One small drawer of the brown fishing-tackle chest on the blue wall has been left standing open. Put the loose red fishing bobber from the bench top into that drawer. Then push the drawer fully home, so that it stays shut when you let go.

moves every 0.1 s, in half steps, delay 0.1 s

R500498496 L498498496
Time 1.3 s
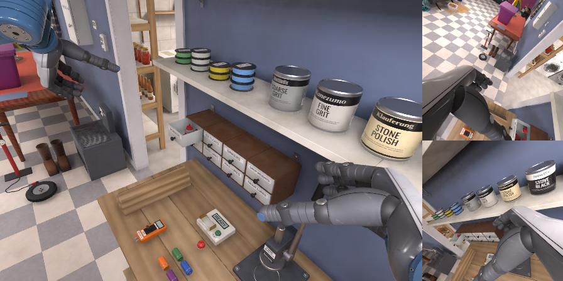C533 R540569323442550565576503565136t521485675i530648677m506649678r482650673l460647646e562631199 L414561431551559563586459468137t521515675i530352677m506351678r482350673l460353646e305542388

Li499500500m500502500
Li497500500m500527498r500515502l500503502
Li494500500m501563479r501559491l502532509
Li493500499m502577446r502584458l509576494
Lm503556439r503572424l510586454
Lm502524456r501533433l506555433
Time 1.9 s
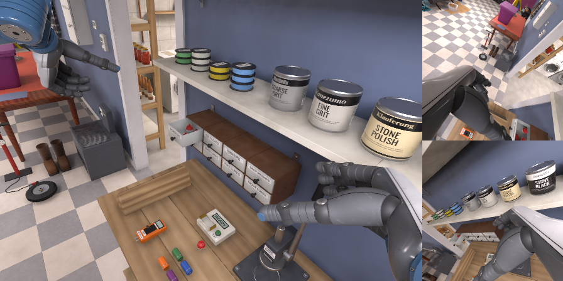C533 R540569323442550565576503565136t521485675i530648677m506649678r482650673l460647646e562631199 L414561431551559562586459468100t521516675i523356678m508433629r484437631l468430639e305542389

Lm501505483r501506464l502516452
Lm500502491l500499478
Li499499500m500500493r501500498l501499494
L501508493498498496500t500497501i499502500l501499495e503488496
L506524490494494492500t500493501i500506500e502474490
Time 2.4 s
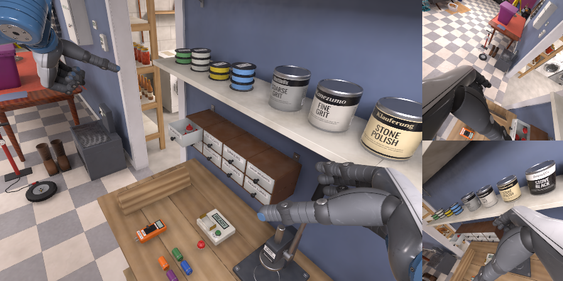C533 R540569323442550565576503565136t521485675i530648677m506649678r482650673l460647646e562631199 L414561431551559562586459468097t521516675i521356678m509438606r486443594l469445587e305542388

L513546487487490487500t500490501i500509500e503466487
L521566483481486480500t500489501i500509500e510494506
L526578480478482478500t500490500i500509500e516524528
L528584479475482477500t500490500i500510500
L528584479475480477500t500489500i500511500
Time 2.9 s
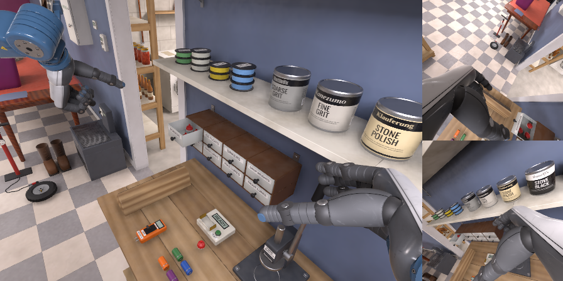C533 R540569323442550565576503565136t521485675i530648677m506649678r482650673l460647646e562631199 L420577428553559561581443486075t522500677i521371678m509438605r486443594l470445585e306540389

L529584478473480478500t500489500i500511500
L530582476473480478500t500489500i500511500
L531580473474478479500t500490500i500511500
L528570475478480482500t500490500i500511500
L521554480480486488500t500490500i500510500
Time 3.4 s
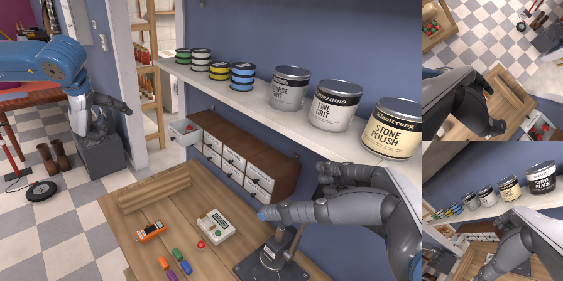C533 R540569323442550565576503565136t521485675i530648677m506649678r482650673l460647646e562631199 L429601422553562557566427518048t522483677i521390678m509438605r486443594l470445585e313558399

L515540486486490489500t500490500i500505500e524582526
L512538485487490491500t500501500i500501500e533608530
L521546483486486489500t500491499i501512498m500500498r500499498l500500498e539618528
L529562478480480488500t500499500i500502500m500500501r500500499l501500500e539594523
L537576475475476486500t499495500m500500501e538586517
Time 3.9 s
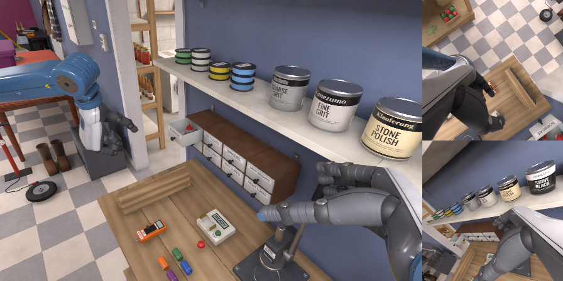C533 R540568323442550565576503565136t521485675i530648677m506649678r482650673l460647646e562631199 L435614419552566555556425537031t522472676i522401677m509438604r486443593l470445584e320579405

L542578472475474486500t500492499i500505499m500499500r500500499l501500499e538588514
L545578469473474487500t500498500i500499500m500500501r500500501l500499500e546600511
L547574469474472488500i499498500l500500501e549594509
L550574470474472488500i499495501m500500501r500500501l500500501
L553572471474472488500
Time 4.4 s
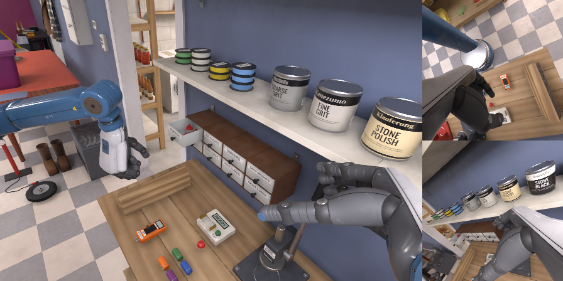C533 R540569323442550565576503565136t521485675i530648677m506649678r482650673l460647646e562631199 L447635412546573551534432565031t522470677i522397678m509438606r486443594l470445585e330601407

L553574471473474491500
L553574471473474491500
L553572471473472491500
L554570473473472491500
L554572473475472490500
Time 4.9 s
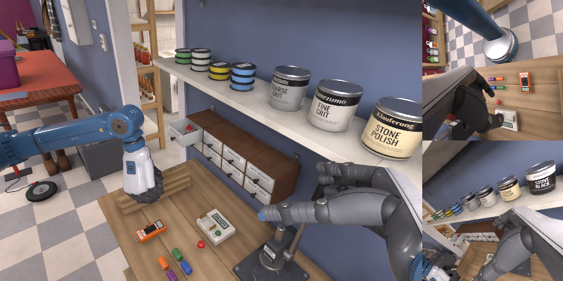C533 R540569323442550565576503565136t521485675i530648677m506649678r482650673l460647646e562631199 L459653406540580544513447584032t522471677i521397678m509438606r486443594l470444585e339617406

L555572475476472492500
L555572475474472493500
R498498496 L555570477473472491500e535572467
L554572478475472490500e526558471
L550572479476472492500e522550473
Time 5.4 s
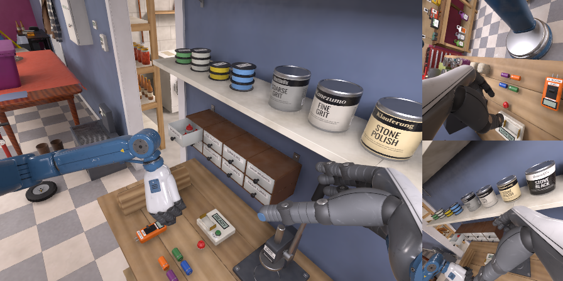C533 R540569323442550565576503565136t521485675i530648677m506649678r482650673l460647646e562631199 L474673400534588533487469594032t522471677i521397678m509438606r486443594l470444585e348635399

L549572482476472492500e523550470
L548572485473470491500
L546572488474470493500
L540568491476472492500
L535558494480476492500
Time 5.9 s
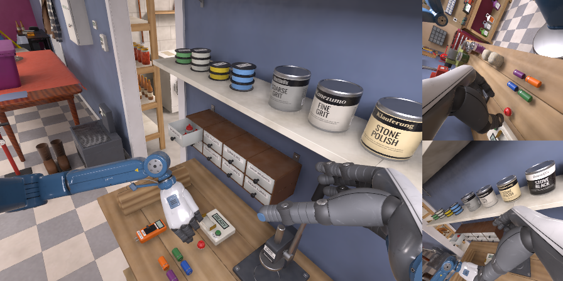C533 R540569323442550565576503565136t521485675i530648677m506649678r482650673l460647646e562631199 L486693395531593520461493592032t522471677i521397678m509438606r486443594l470444585e354648391

L525544496486482494500
L513526498493490495500
L504508500498496496500
hold
hold
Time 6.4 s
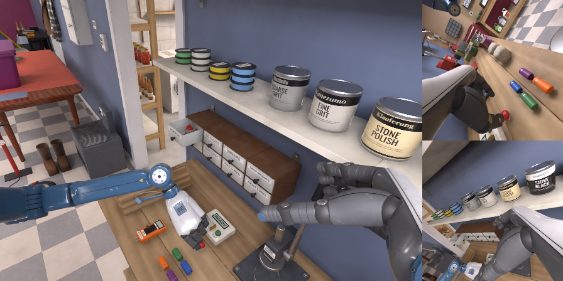C533 R540569323442550565576503565136t521485675i530648677m506649678r482650673l460647646e562631199 L491702394532594514451503587032t522471677i521397678m509438606r486443594l470444585e356655385

hold
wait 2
L497496499
hold
L498496496
hold
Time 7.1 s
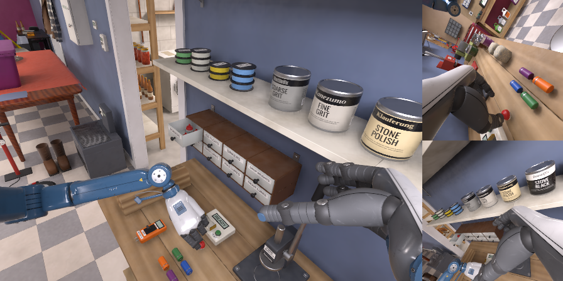C533 R540569323442550565576503565136t521485675i530648677m506649678r482650673l460647646e562631199 L491702394533593515451503587032t522471677i521397678m509438606r486443594l470444585e355655385

hold
L509516509t500497500i500502500
L522538518t500498500i500501500
L533564521t500494499i500505499m500500499r500500499l500500499
L535574520t500499500i500502500m500501500r500499500l501500500
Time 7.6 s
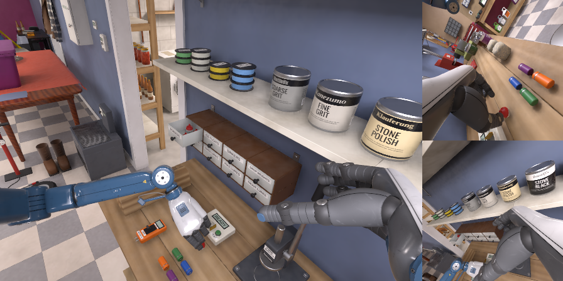C533 R540569323442550565576503565136t521485675i530648677m506649678r482650673l460647646e562631199 L495709397532594514451503587029t522468677i522398678m509438605r486443594l470444585e361658384

L528566515m500501500r500499500
L518544509502498499500t500496499i500504499m500500499r500500499l501500499
L507520501t499500500i500501500m500499500r500501500l500501500
Lt500498500i500503500l500500499
L496498497t500495499i500506499m500500498r500500497l500499498
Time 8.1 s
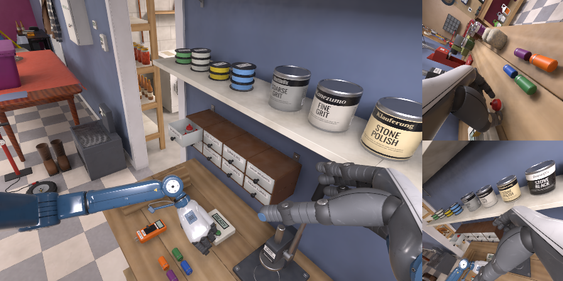C533 R540569323442550565576503565136t521485675i530648677m506649678r482650673l460647646e562631199 L500720400532594515451503587025t521466676i522400678m509438605r486443594l470445584e366661382

Lt500500501i499500500m500500501r500499500l500499500
Lt500498500i499502500l500500501
Lt500497501i500503501r500500502
Lt500492500i500509500
Lt500490500i501511500
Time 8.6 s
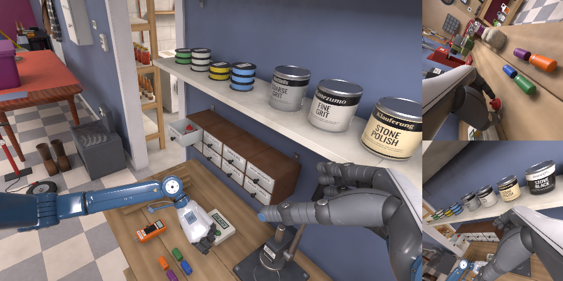C533 R540569323442550565576503565136t521485675i530648677m506649678r482650673l460647646e562631199 L500720400532593515451503587017t522460677i522407678m509438605r486443594l469444584e366661382

Lt500497499i500504499m500500499
Lt501494498i501506498m500500496r500499496l501500497
Lt501490497i501510497m500501495r500500496l501499496
Lm500500495r500500496
Lt501489497i501510497m500500495r500500496l501499496
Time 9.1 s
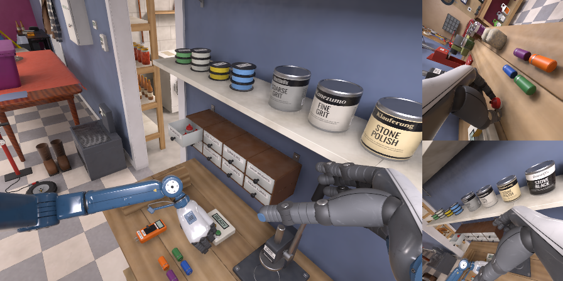C533 R540569323442550565576503565136t521485675i530648677m506649678r482650673l460647646e562631199 L500720400532593515451503587013t522458676i522410678m509439601r486443590l470444581e366661382

Lt501488497i502510497m500500495r500500496
Li502511497m500500496r500500496l501499497
Lm500500496r499499496l500499497
L497494499t501488497m500500496r499499496l500499497
L495478503501498497500m500500496r499499496l500499497
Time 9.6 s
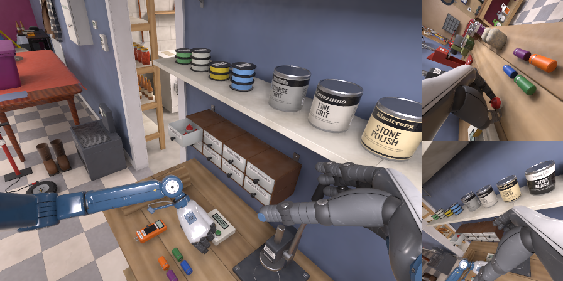C533 R540569323442550565576503565136t521485675i530648677m506649678r482650673l460647646e562631199 L500720400532593515451503587013t522458676i522410678m509438594r486442584l470442576e366661382

L490454507501494497500m500499496r500499497l500499497e488496504
L486424512502488495500
L482404518503484492500m500498498r500498498l500499498
L480394528502484490500
L480394535502484490500
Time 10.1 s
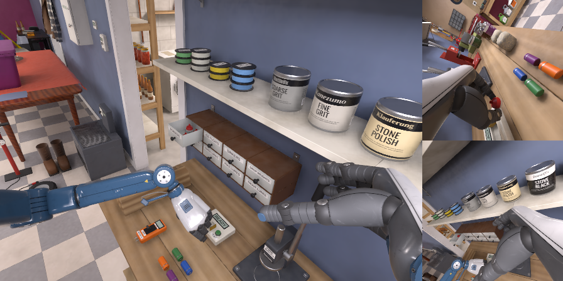C533 R540569323442550565576503565136t521485675i530648677m506649678r482650673l460647646e562631199 L496700404536591520442505581014t522458676i522410678m510436589r486440580l469440572e357656385

L481394543503484492500r499498499
L480396546503484492500e481472521
L481396547503484492500e485474519
L480398550503484492500
L481398552504484491500
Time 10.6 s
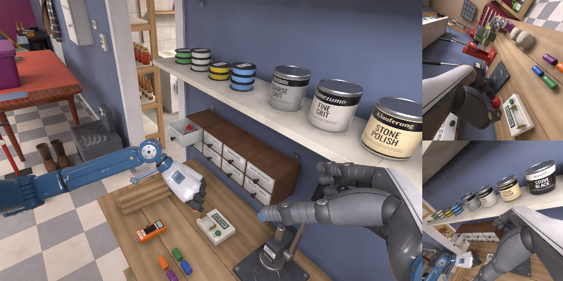C533 R540569323442550565576503565136t521485675i530648677m506649678r482650673l460647646e562631199 L492676415539588527432508573014t522458676i522410678m510436589r485439579l469440572e351650389

L482400554504484491500
L482402554503484492500
L481402556503482492500
L480402559503482492500
L480404559504482491500
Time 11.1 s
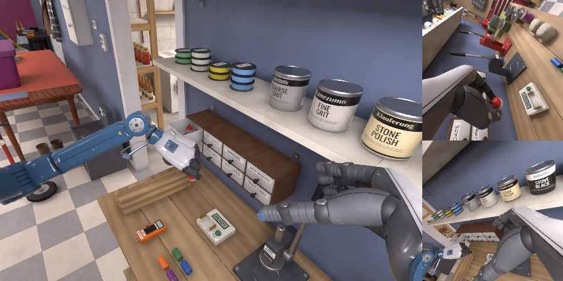C533 R540569323442550565576503565136t521485675i530648677m506649678r482650673l460647646e562631199 L487648432541584536422512561014t522458676i522410678m510436589r485439579l469440572e346639396

L480408562504482491500e505476520
L480410566503482492500
L478414572503480492500
L477422579503478492500
L476438586501476493500
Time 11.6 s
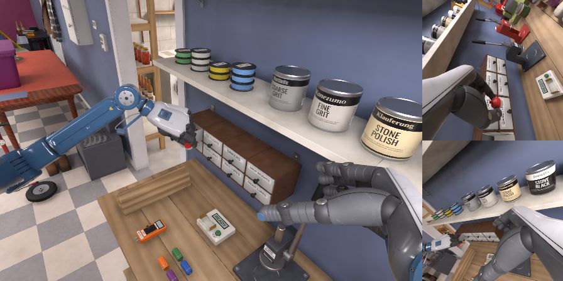C533 R540569323442550565576503565136t521485675i530648677m506649678r482650673l460647646e562631199 L482628449541581543415517549014t522458676i522410678m510436589r485439579l469440572e346633400

L475454593497476495500
L479480600494474496500
L482502603493474499500
L489516593489474501500
L492518578487476502500
